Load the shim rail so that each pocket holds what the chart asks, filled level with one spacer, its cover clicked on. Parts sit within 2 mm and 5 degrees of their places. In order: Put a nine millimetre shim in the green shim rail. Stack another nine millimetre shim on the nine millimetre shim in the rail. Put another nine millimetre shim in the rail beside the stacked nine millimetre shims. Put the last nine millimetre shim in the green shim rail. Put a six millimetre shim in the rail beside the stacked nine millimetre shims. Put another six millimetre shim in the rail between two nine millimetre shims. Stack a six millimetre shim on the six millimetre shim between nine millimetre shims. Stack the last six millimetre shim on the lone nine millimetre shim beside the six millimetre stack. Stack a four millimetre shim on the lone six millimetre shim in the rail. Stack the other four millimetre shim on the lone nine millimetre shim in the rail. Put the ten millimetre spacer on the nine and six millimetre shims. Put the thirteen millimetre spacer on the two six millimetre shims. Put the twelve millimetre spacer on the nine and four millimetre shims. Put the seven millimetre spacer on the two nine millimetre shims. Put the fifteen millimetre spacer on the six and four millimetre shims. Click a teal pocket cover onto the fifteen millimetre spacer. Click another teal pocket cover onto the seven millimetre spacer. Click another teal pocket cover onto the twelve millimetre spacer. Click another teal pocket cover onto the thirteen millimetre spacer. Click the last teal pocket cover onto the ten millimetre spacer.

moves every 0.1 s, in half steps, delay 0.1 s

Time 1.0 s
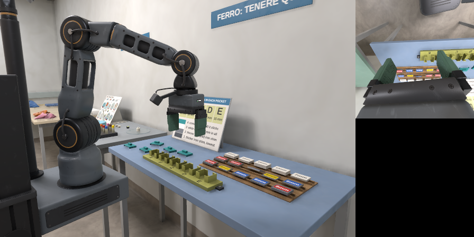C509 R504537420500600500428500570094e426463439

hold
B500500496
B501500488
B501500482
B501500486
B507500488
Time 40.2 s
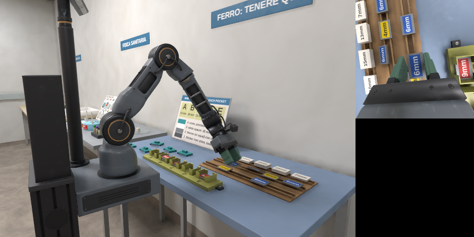C509 R551580477539577449421500439039e482476480

R410498563
R408500563
R410502561
R410502561
R408500563
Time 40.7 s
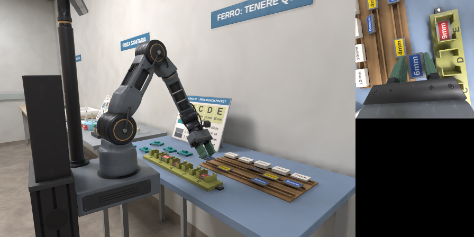C509 R527579494539577449421500439039e471472487

R410500563
R410502563
R410502563
R408502563
R408500563
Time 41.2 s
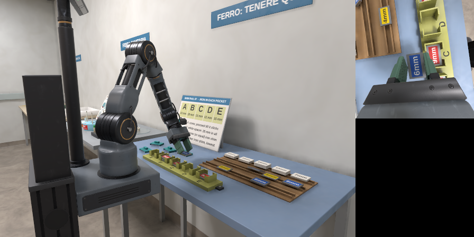C509 R503579511539577449421500439039e460472494

R410502561
R414502560
R420504555
R432506546500500500500
R447506535
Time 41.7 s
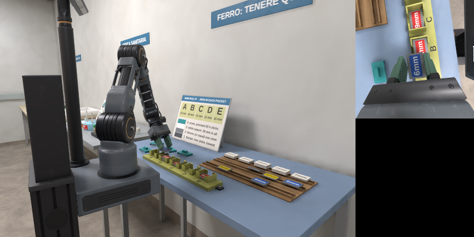C509 R480580526539577449421500439039e451475502

R466508523
R482510514
R492506506500502500500
hold
R500500500
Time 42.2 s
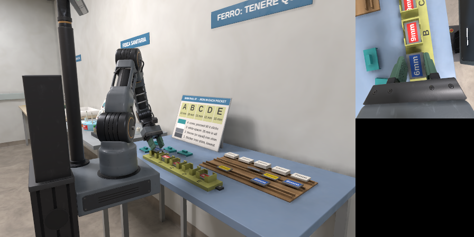C509 R474582531539576449420500439039e448477505

hold
R500500500
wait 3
R500504500
R500508500
R500516500
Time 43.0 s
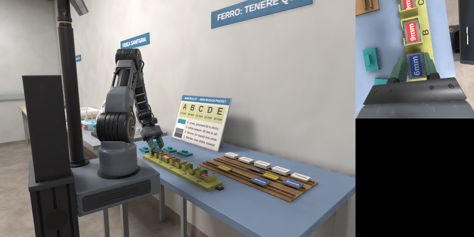C509 R474583531539576449420500439039e449477506

R500520500
R500520498
R500516500
hold
hold
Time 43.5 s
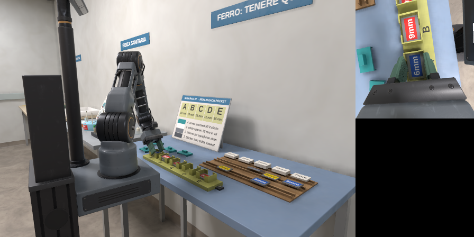C509 R474587530539576449421500439039e449480509

R498500500
hold
R500500500500500500510
hold
hold
hold
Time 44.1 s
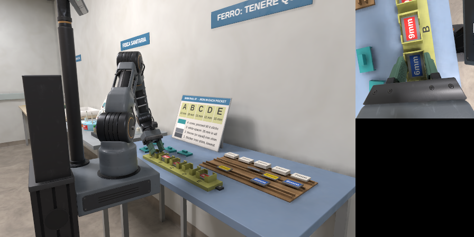C509 R474587531539576449421500439049e449480508

R498498500
R500484500
R505470497
R527468488
R555474476500500500491
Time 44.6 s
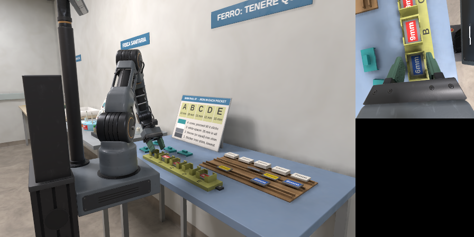C509 R476582529539576449421500439049e449477505

R580486465
R594492456500500502500
R601498453
R602498456498500502500
R601500455
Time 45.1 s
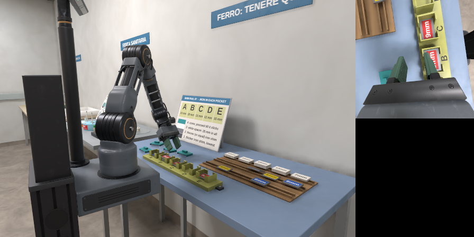C509 R500580519538577448420498440040e461475498

R600500455498502500500
R601500453498502500500
R603500454
R603500454500500502500
R603500454
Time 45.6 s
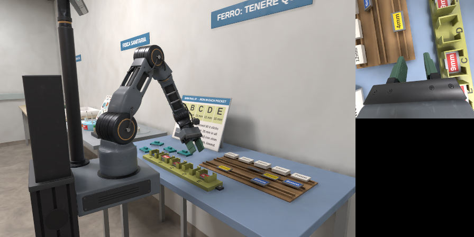C509 R527580506536577447419497441040e474477493

R602500456498500502500
R602500456
R604500456498502500500
R603500454
R603500454500500500500
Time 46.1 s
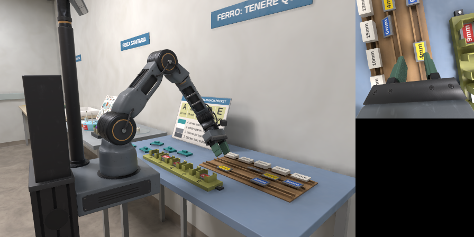C509 R554580494534576445419495442040e487483488

R602500456500500502500
R598502457
R591506459498500500500
R575512466
R559518477
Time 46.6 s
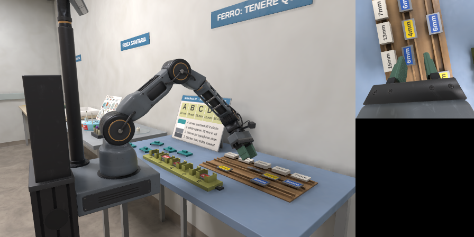C509 R578581483532576444418493443040e500493484

R536518488
R518516494
R506510499
hold
R500502500
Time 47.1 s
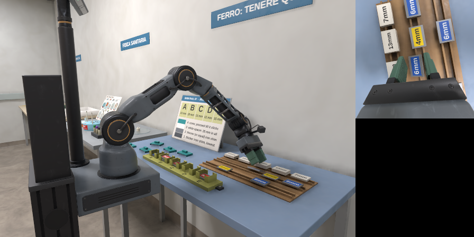C509 R584584481533576444419493442040e504497483

hold
hold
R500500500500500500476
hold
hold
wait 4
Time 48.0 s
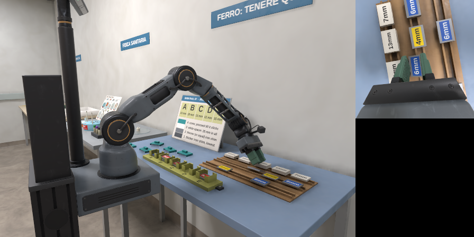C509 R584584481533576444419493442018e504497483

hold
R500502500
R500512502
R500522502
R500522502
R500518500
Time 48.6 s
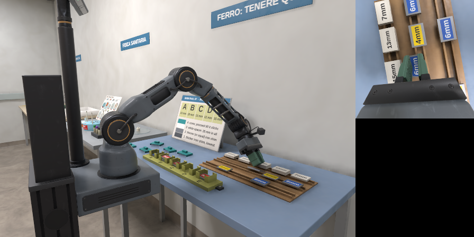C509 R583587481533576444419493442016e505499484

hold
R498504498
R491502494
R486502489
R484502488
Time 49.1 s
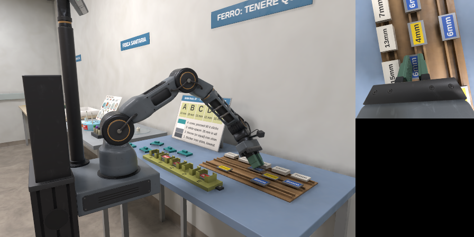C509 R582589481533576445419494442016e504498484

R488500491500502502538
R491496494
R497492495500500500500
R498486498504500493500
R498484498509500490500
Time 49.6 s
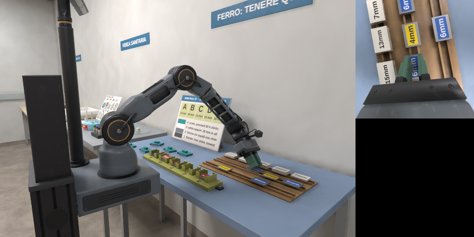C509 R580588479533576445418494443016e503495483

R498486500506500491500
R500496500503500497500
hold
hold
hold
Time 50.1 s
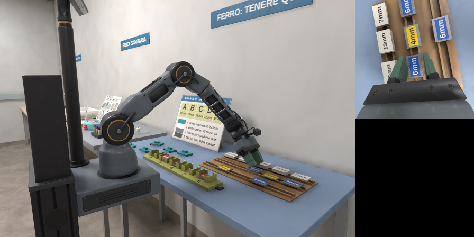C509 R580586479537577448418500442048e502493482

hold
hold
R503510505
R506518510500500500492
R506520510
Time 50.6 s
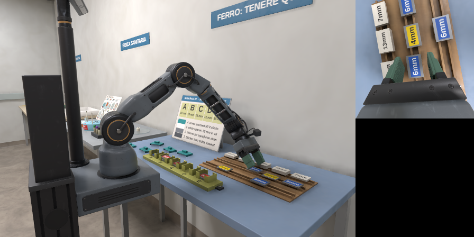C509 R581588480537577447418500443054e503495483

R501516504
hold
hold
R500500500
R500500500500500500482
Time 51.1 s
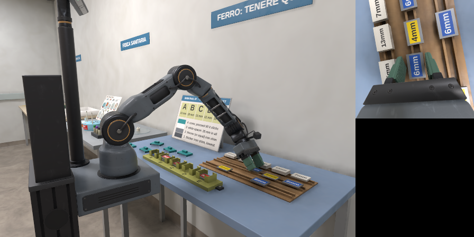C509 R581590481537577447418500442046e503496483

hold
hold
hold
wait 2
R498484500
R490466500
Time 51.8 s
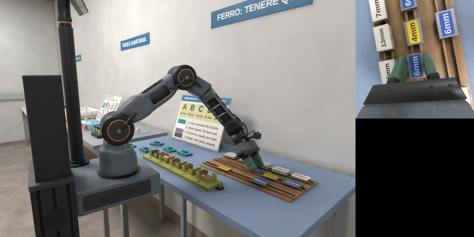C509 R581589481537577447418500442039e503496483

R459452499
R427452498
R402466498500498500500
R390486495500498502500
R386496496500498502500
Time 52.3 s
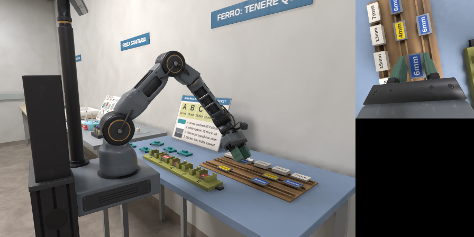C509 R561580480538576448419501441039e489481481

R384498496
R384500496500498502500
R384502496
R388502497
R394502496500498500500
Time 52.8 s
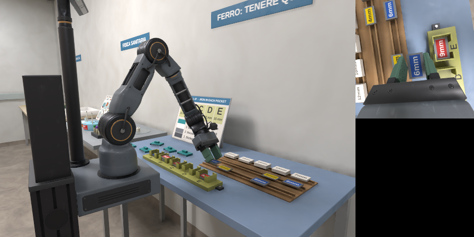C509 R531579479539576449420500440039e473471479

R411504496
R431506497
R455508498
R473510500
R488506499
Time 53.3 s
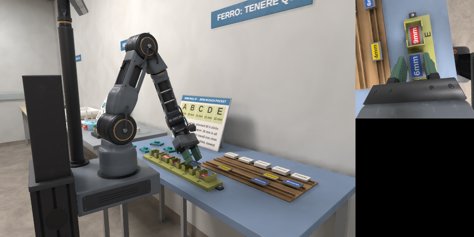C509 R515581478540576449421500439039e466468479

R496502499
hold
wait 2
R500504500
R500510500
R500518500
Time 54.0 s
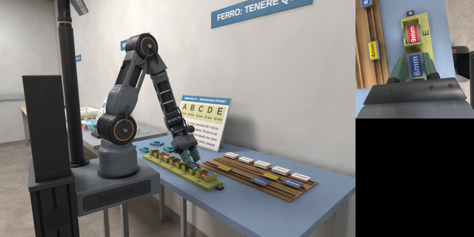C509 R514582478539576449421500439039e467468480

R498522500
R498520500
R500516502
hold
R500502500
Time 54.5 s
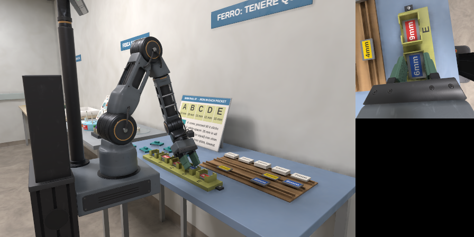C509 R514587478540576449421500439039e470471483

hold
hold
R500500500500500500510
hold
hold
hold
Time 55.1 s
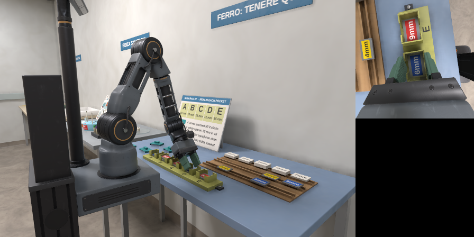C509 R514587478540576449421500439049e470471483

hold
hold
R500492500
R500478500
R512470494500500500505
R532472487
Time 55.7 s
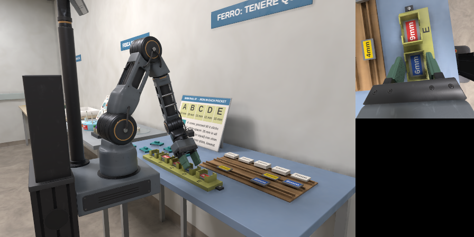C509 R514584478540576449421500439049e468469480

R559480477
R582488465
R595494460
R598498459
R600500459
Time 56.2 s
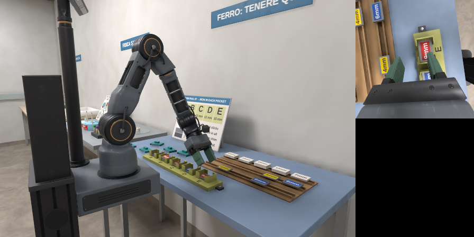C509 R533580470539577449421500439054e476471475

R600500457
R600500457
R600500459
R597502461
R593506462
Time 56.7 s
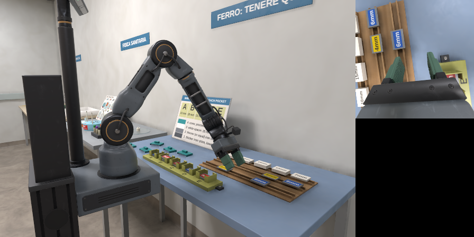C509 R560580459539577449421500439054e490478470

R579512467
R563520475
R540522485
R520520492
R509514498
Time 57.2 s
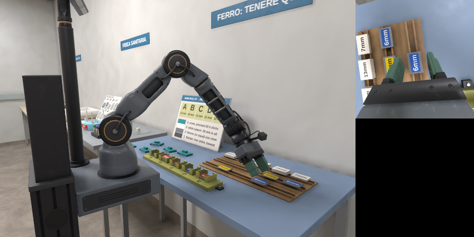C509 R576584452539577449421500439054e499486468

hold
R500502502
hold
hold
hold
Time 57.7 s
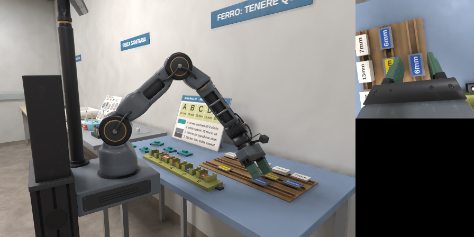C509 R577586452539576449421500439054e500487468

R500510500
R500520502500500500492
R500522502
R500514500
R500506500
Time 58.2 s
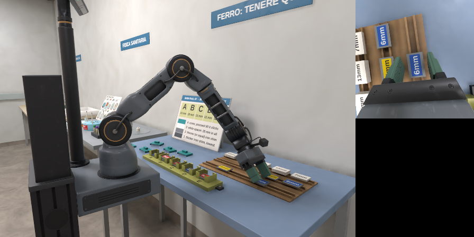C509 R577589452539576449421500439046e501489469

hold
hold
R500500500500500500482
hold
hold
